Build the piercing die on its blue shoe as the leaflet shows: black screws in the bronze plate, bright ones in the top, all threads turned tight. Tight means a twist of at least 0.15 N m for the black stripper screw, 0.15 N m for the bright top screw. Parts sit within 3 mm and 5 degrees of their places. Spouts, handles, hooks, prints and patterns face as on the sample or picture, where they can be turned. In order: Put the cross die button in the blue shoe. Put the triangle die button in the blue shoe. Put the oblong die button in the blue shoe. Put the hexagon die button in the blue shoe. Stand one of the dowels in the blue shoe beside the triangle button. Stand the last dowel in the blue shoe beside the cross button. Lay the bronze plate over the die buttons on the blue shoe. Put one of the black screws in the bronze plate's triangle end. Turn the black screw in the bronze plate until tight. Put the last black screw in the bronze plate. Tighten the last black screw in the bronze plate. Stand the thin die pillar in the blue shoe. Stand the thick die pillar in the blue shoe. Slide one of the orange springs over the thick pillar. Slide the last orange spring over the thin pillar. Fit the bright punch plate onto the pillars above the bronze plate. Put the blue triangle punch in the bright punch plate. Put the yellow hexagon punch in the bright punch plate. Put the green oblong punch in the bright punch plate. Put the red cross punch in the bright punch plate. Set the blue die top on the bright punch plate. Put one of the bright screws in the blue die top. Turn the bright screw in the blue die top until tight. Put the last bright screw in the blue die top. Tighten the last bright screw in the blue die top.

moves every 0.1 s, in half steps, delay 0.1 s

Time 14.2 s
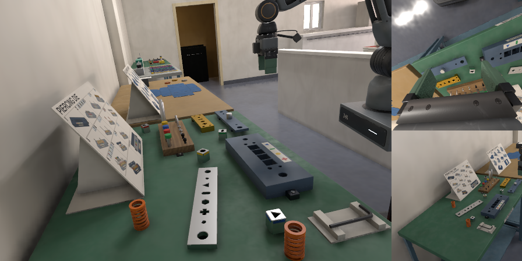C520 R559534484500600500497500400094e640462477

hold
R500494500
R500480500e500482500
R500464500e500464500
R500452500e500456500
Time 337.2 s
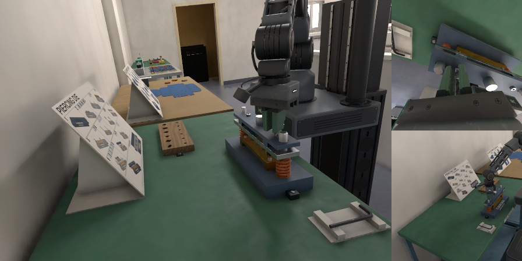C520 R539556392499600501429499571012e569455452

R500510500
R500510500
hold
R500500500
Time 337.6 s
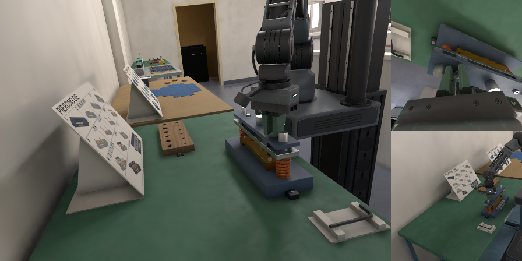C520 R539558392499600501429499571012e568456452

hold
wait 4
R499498504500548500500
R497498506499594499500
R499498507499612499500
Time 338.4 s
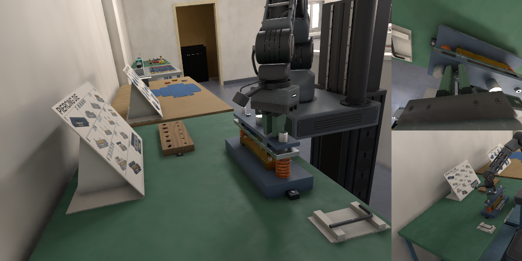C520 R539558392499600501440499580012e568456452

R499498507500614500500
R501498507500616500500
R503498506500616500500
R503498506500616500500
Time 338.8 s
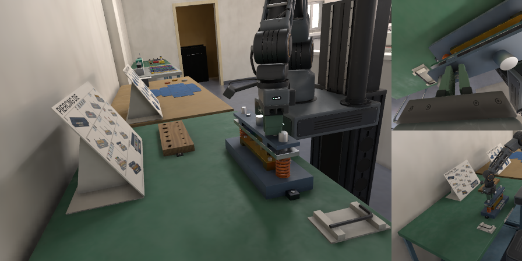C520 R539558393500600500520500598012e568455453

R504498504500614500500
R506498503500614500500
R506498503499614501500
R506498500499614501500
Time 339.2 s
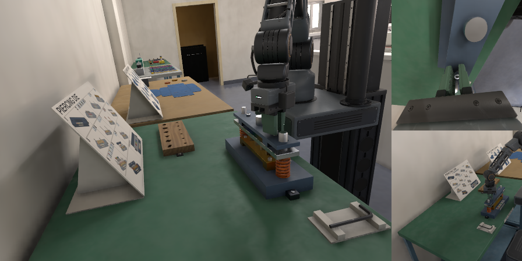C520 R539558394500600501592500540012e569455453

R506498500500616500500
R504498499500616500500
R506498497500616500500
R504498496499614501500
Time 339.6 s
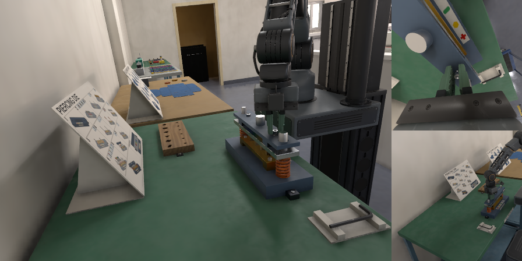C520 R541558394500600501590501456012e569455453

R503498494499614501500
R503498494500614500500
R500498494500614500500
R500498494499616501500
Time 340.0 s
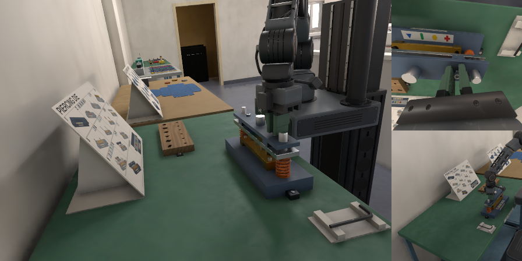C520 R542558394500600501536501407012e569455453

R499498496499608501510
R499498496499568501505
R499498499500524500500
hold
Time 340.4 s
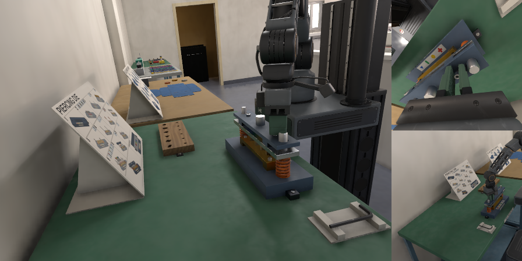C520 R542558392499600501465501406012e569455452

R500500503500492500500
R501500504500452500500
R500500506500408500500
R500500506500388500500
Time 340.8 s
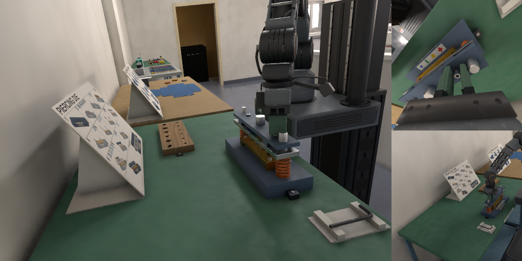C520 R541557393500600501477501403017e569455452

R500500506500386500500
R497500506500384500500
R496500504500384500500
R496500504500386500500
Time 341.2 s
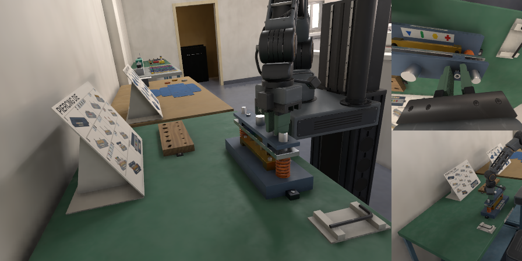C520 R541558394499600500558501419017e569454453

R496500504500386500500
R494500503501384499500
R494500500503386500500
R493500499500386500500
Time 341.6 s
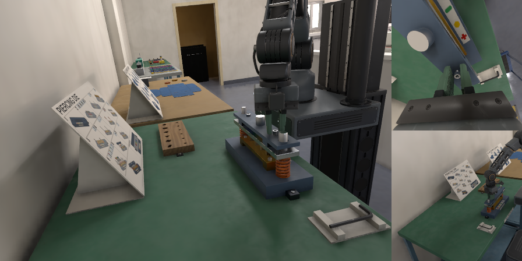C520 R540558394500600501600500502017e569455453

R494500497500384500500
R494500497500384500500
R496500496500386500500
R499498496500386500500
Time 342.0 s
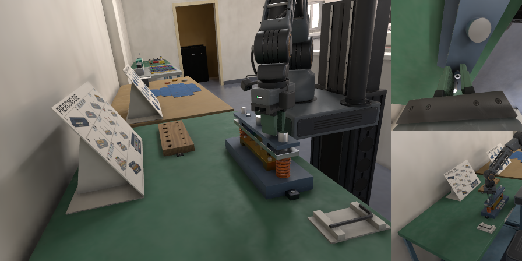C520 R539558394500600501572500570017e568455453

R499498496500384500500
R500500494500384500500
R500502494500386500500
R501500496500386500500
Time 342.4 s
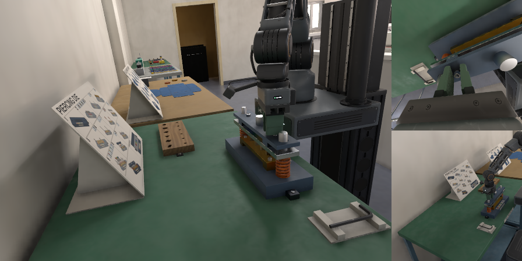C520 R539557393500600500494499600017e568455452

R501500496500392500500
R501500496500432500500
hold
hold
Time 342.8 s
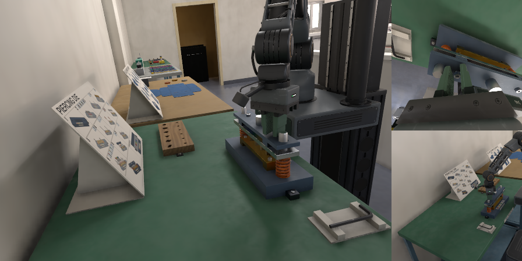C520 R539558392499600501429499571017e568456452

hold
R499498501500500500483
hold
hold
hold
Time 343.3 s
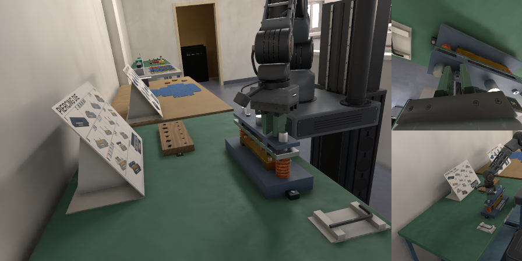C520 R539557392499600500429499571013e568456452

hold
hold
R500500503500526500500
R499500504500572500500
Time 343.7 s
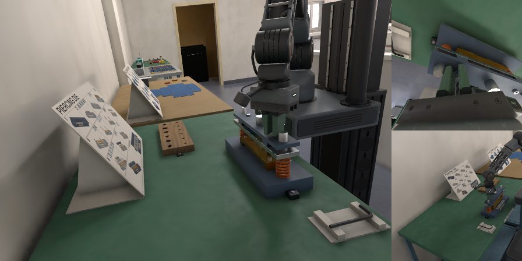C520 R539557392499600500435499576012e568456452

R499500507500604500500
R499500507500612500500
R501500507500614500500
R501500507500614500500
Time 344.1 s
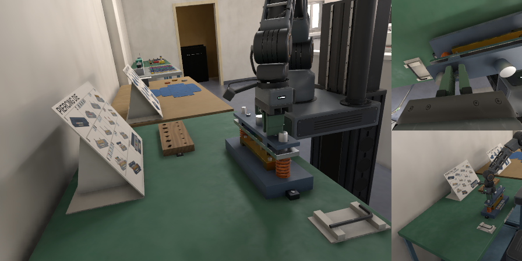C520 R538557393500600500510500600012e568455452

R503500506500614500500
R503500506500614500500
R504500504500616500500
R506500503500616500500
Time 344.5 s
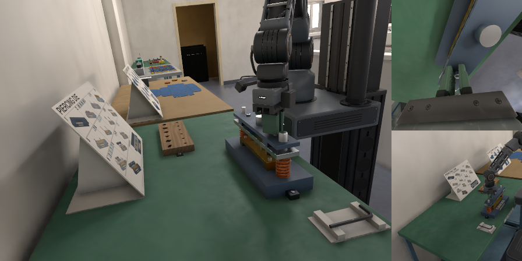C520 R539557394500600501575500566012e568455453

R506500503500614500500
R506500500500614500500
R506500500500614500500
R506500497499616501500
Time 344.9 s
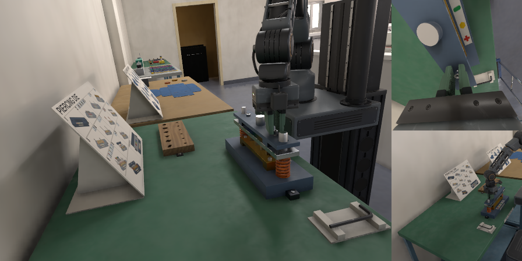C520 R540558395500600501599500487012e569455453

R504500496500616500500
R504500496500614500500
R503500494500614500500
R501500496500614500500
